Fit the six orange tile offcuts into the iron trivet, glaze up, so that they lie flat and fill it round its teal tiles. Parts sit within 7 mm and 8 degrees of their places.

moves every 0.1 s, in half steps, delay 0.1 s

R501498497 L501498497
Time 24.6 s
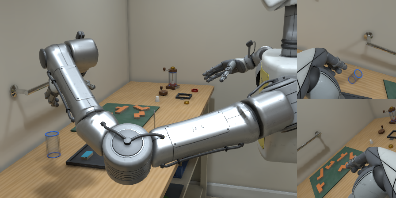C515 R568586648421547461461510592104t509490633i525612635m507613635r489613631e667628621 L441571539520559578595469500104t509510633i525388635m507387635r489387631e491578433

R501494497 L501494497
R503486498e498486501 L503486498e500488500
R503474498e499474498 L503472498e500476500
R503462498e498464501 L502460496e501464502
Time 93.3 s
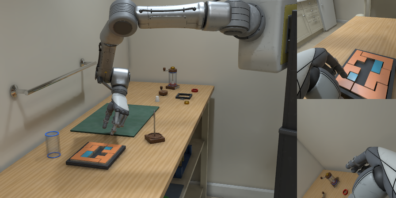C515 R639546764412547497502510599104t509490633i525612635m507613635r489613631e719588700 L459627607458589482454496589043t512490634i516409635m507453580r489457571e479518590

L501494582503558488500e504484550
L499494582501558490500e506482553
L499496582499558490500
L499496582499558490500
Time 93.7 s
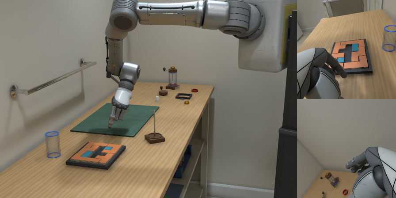C515 R639546764412547497502510599104t509490633i525612635m507613635r489613631e718588700 L459626627463593502497497600043t512490634i516409635m507453580r489457571e480515601

L499498584497558490500
L499498584495558490500
L499498584495558490500
L497500584495558492500
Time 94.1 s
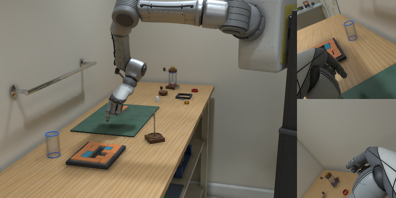C515 R639546764412547497502510599104t509490633i525612635m507613635r489613631e718588700 L459626649476596513546499589043t512490634i516409635m507453580r489457571e482513613

L497500586495558494500
L497502586495558494500
L499502584493558493500
L499504586490558495500
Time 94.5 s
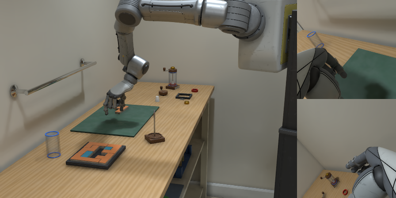C515 R639546765412547497502510599104t509490633i525612635m507613635r489613631e718588700 L459627669489598516580499560043t512490634i516409635m507453580r489457571e485513622

L499504586492558497500e518504548
L499506586492558497500e518508546
L499506588490556499500e517518538
L497510586490556499500e517526538
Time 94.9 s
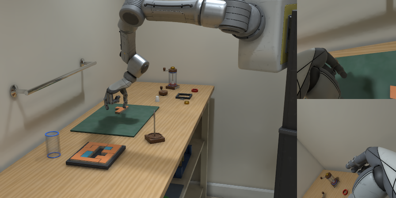C515 R639546765412547497502510599104t509490633i525612635m507613635r489613631e718588700 L459628689498600510598500520043t512490634i516409635m507453580r489457571e489515632

L497510584492558501500
L499510578494554501500
L500512566496544502500
L500512548496534504500
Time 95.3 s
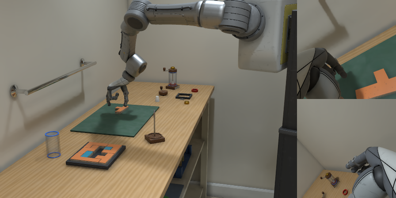C515 R639546765412547497502510599104t509490633i525612635m507613635r489613631e719588700 L459631705500600503598501482043t512490634i516409635m507453580r489457571e492519637

L499508530498522502500
L501502514502512500500
L500500502
hold
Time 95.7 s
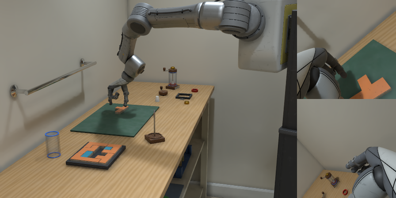C515 R639546765412547497501510599104t509490633i525612635m507613635r489613631e719588700 L459633713499600500593501464043t512490634i516409635m507453580r489457571e494523640

hold
hold
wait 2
L499498494
hold
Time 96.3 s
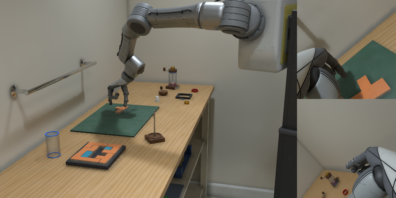C515 R639546765412547497501510599104t509490633i525612635m507613635r489613631e719588700 L459633713499600501593501464043t512490634i516409635m507453580r489457571e493523640

hold
hold
L504500504
L509504513
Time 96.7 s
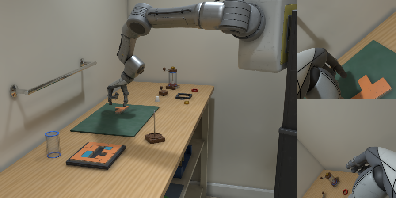C515 R639546765412547497501510599104t509490633i525612635m507613635r489613631e719588700 L458633713499600501593501464043t512490634i516409635m507453580r489457571e493523640

L510510521
L512516525
L509522517500500502500
L504526504i500502500
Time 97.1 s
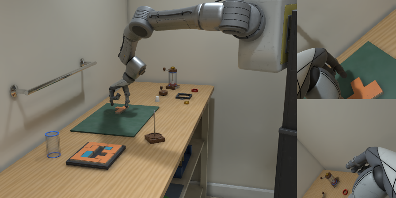C515 R639546765412547497502510599104t509490633i525612635m507613635r489613631e719588700 L460635717499600501593501464043t512490634i516409635m507453580r489457571e496527643

L500520498t500497500i500505500
L502510498
L500502496i500505500
L500500496t500498500i500505500
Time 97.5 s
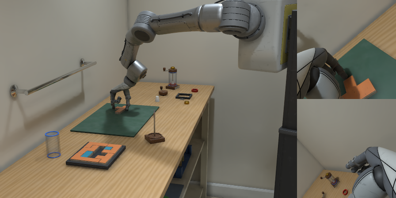C515 R639546764412547497501510599104t509490633i525612635m507613635r489613631e719588700 L461640719498600500593502464038t512487634i516413635m507453580r489457571e498532645

Lt500498500i500505500
Lt500498500i500505500
Lt500498500i500499500
Lt500501500i500501500
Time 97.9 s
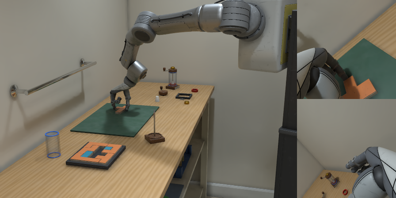C515 R639546765412547497501510599104t509490633i525612635m507613635r489613631e719588700 L461640718498600501593502464035t513486634i516418636m507453580r489457571e498532645

Lt500497500i501506499m500500499
Lt500491499i501512498m500500497r500500497
L500496496t501487499i501514498m500500496
L500492496t501487498i501511498r500500497
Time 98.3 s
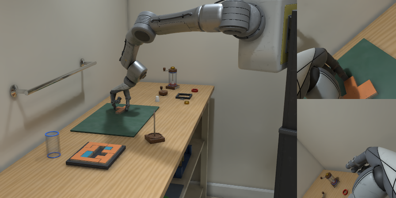C515 R639546765412547497501510599104t509490633i525612635m507613635r489613631e719588700 L461640718498600500593502464033t513486634i517420635m507453577r489457569e497532645

L500482496t501486498i501512498m500500497r500500497
L501470488500498500500t501486499m500500497r500500497
L499464460500488500500t501486499i501513498m500500497r500500497
L496464431500476500500t501486499m500500497r500499497
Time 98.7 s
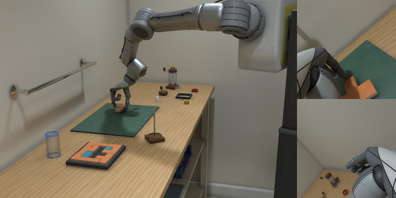C515 R639546765412547496501510599104t509490633i525612635m507613635r489613631e719588700 L460635715498600500595502468033t513485634i516420635m507453573r489457565e495526643

L493470417500460500500t501487499m500500497r500499497
L491480411500448498500t500487499m500500497r500499497
L491484411498442498500t500487499m500500497r500499498
L494488409498440500500t500486498m500499498
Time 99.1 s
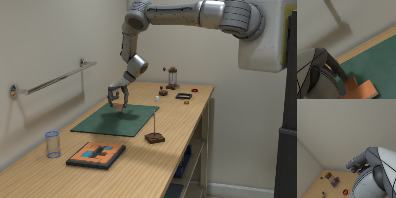C515 R639546764412547497501510599104t509490633i525612635m507613635r489613631e719588700 L459631699498600501600502497033t513485634i516420635m507453570r489455562e492519638

L494490409498440500500t500486498r500498499
L494490409498440500500t500486498m500499499
L494492409498440498500t500486499
L494494409498440498500t500487499e486502471
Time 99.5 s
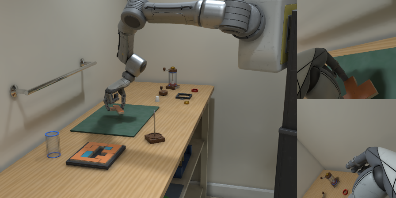C515 R639546765412547496501510599104t509490633i525612635m507613635r489613631e719588700 L457628677498600500589501546033t513485634i516420635m507452568r489453560e487516629

L492496409498440500500t500486499
L492496409498440500500t500486498
L494498409498440498500t500486498
L492498409500440498500t500486498
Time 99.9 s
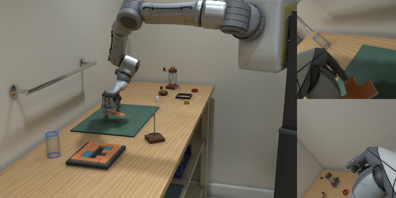C515 R639546765412547496501510599104t509490633i525612635m507613635r489613631e719588700 L455628658499600499559502580033t513485634i516420635m507451568r489453560e484517620

L492498409500440500500t500487498
L492498407498440500500t500487498
L494500409498440498500t500486499
L494500409500442498500t500486499
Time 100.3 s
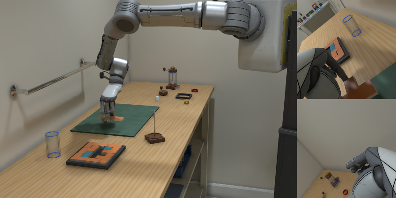C515 R639546764412547496501510599104t509490633i525612635m507613635r489613631e719588700 L454628638500600498518502598033t513485634i516420635m507451568r489453560e481519607

L492500409500442500500t500486499
L492502409500442500500t500486498
L493504411500442498500t500486498
L493502411500442498500t500486498
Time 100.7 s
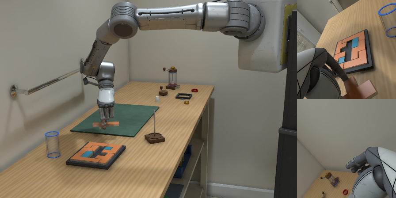C515 R639546764412547496501510599104t509490633i525612635m507613635r489613631e719588700 L452628621500600499479501598033t513485634i516420635m507451568r489453560e479521596

L491502411500442500500t500487498e501510440
L493504411500442500500t500487499
L493506411500442500500t500487499
L493506411500442500500t500486499
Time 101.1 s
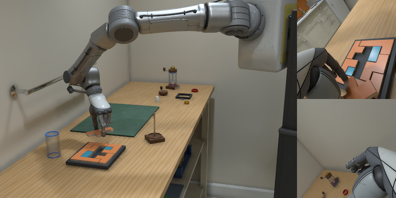C515 R639546764412547497501510599104t509490633i525612635m507613635r489613631e718588700 L450630599501600499434502575034t513485634i516420635m507451568r489453560e480525578

L493508413500442500500t500486498
L495510415500444500500t500486498
L496510425500452500500t500486498
L497508440500460500500t500486498
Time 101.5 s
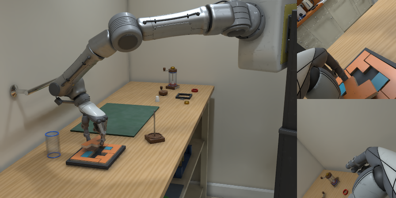C515 R639545764412547497501510599104t509490633i525612635m507613635r489613631e718588700 L448632581502600499409502542033t513485634i516420635m507451568r489453560e482530565

L497506460500472502500t500486499
L500504476502484502500t500486499
L501500490t500486499
L502498496t500486498
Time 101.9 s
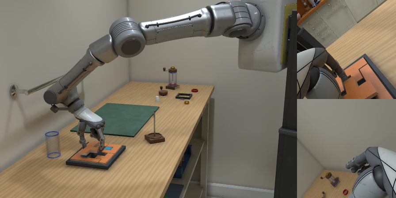C515 R639545764412547497501510599104t509490633i525612635m507613635r489613631e718588700 L448634575502600500404502528033t513485634i516420635m507451568r489453560e484532561

Lt500486498
Lt500486498
Lt500486498
Lt500486498
L502496502t500486498
L504496502t500487499
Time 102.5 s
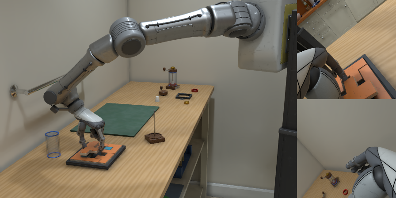C515 R639545764412547497501510599104t509490633i525612635m507613635r489613631e718588700 L448634575501600500404501528033t513485634i516420635m507451568r489453560e484532561

Lt500487499
Lt500486499
L502498500500498500500t500486498
Lt500486498
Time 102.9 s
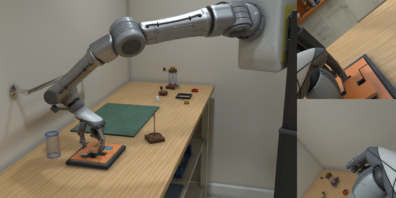C515 R639545764412547497501510599104t509490633i525612635m507613635r489613631e718588700 L448634575501600500404501528033t513485634i516420635m507451568r489453560e484532561

L506498501t500486498
L510498501t500486498
L516498503502500502500t500486498
L522500504502498502500t500487499
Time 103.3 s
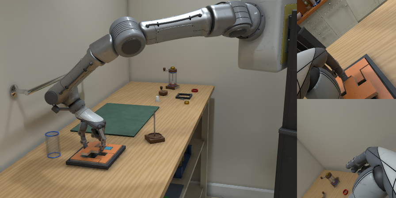C515 R639545764412547497501510599104t509490633i525612635m507613635r489613631e718588700 L449634575501600500404501527033t513485634i516420635m507451568r489453560e484532560

L526502506502498502500t500487499
L526504506502498504500t500486499
L518504503t500486498
L510504501502498500500t500486498
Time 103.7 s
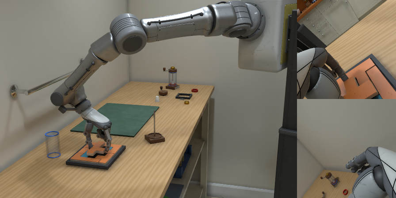C515 R639545764412547497501510599104t509490633i525612635m507613635r489613631e718588700 L454635577499600501403498526033t513485634i516420635m507451568r489453560e485529557

L504504500t500493499i501506499
L502504500t500500501i500501500
L502500500t500501500i500499500
L502496498
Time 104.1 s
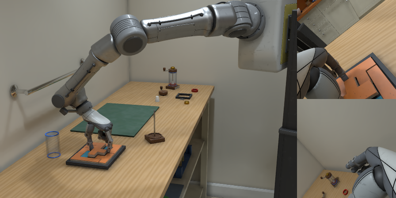C515 R639545764412547497501510599104t509490633i525612635m507613635r489613631e718588700 L454636577499600502403499525036t512487635i516419636m507451568r489453560e485530556

L502494498t500500499i500499500
Lt500502500i500495500m500501504r500501503
Lt499505500i500491500m500501506r500501505
Lt500503500m500500506r500501506
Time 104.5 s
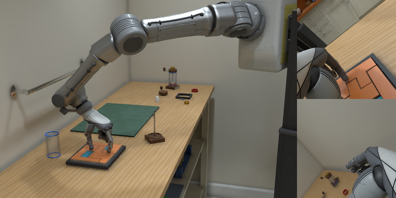C515 R639545764412547497501510599104t509490633i525612635m507613635r489613631e718588700 L454636577499600502403499525038t512488634i516416636m507452570r489454562e485529556

Lt500501500m500500507r500501506
L502492500t500498500m500500506r500502505
L504480498r500502504
L512462495t500503500i500496500m500500502
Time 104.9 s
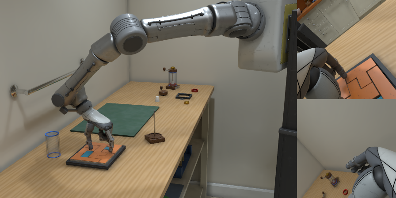C515 R639545764412547497501510599104t509490633i525612635m507613635r489613631e718588700 L454634577499600502403498525041t512489634i516410635m507452579r489456570e485528555

L527444488t499507500i500492500
L544436480t498510500i500490500
L563438471500500500500t499509500i500491500e529434444
L569450470
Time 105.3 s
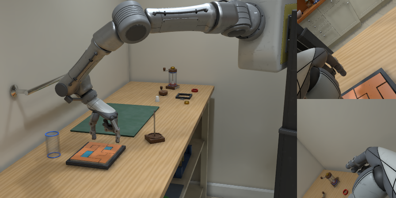C515 R639545764412547497501510599104t509490633i525612635m507613635r489613631e718588700 L463622573498600502403497525057t511499634i516399636m507453580r489457571e490515545

L564464473
L550476478
L531486485
L517494491
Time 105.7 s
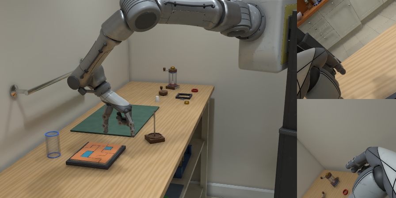C515 R639545764412547497501510599104t509490633i525612635m507613635r489613631e718588700 L474616568498600502403497525060t510501634i516397636m507453580r489457571e496508536

hold
L504498498
hold
hold
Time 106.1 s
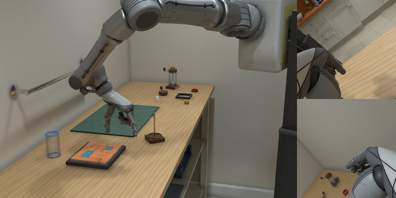C515 R639545764412547497501510599104t509490633i525612635m507613635r489613631e718588700 L475616567499600502403498525060t510501634i516397636m507453580r489457571e496508535

L502498500
hold
hold
hold
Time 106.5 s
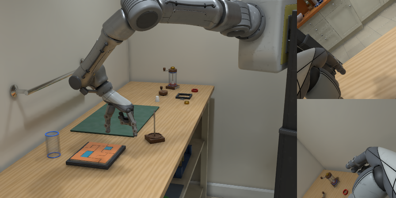C515 R639545764412547497501510599104t509490633i525612635m507613635r489613631e718588700 L475616567499600502403498525060t510501634i516397636m507453580r489457571e496508536

hold
hold
hold
hold
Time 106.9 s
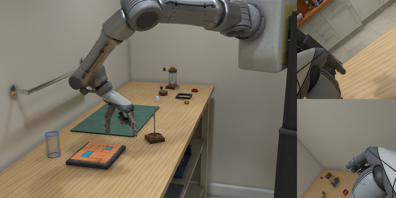C515 R639545764412547497501510599104t509490633i525612635m507613635r489613631e718588700 L475616567499600502403498525060t510501634i516397636m507453580r489457571e496508536

done
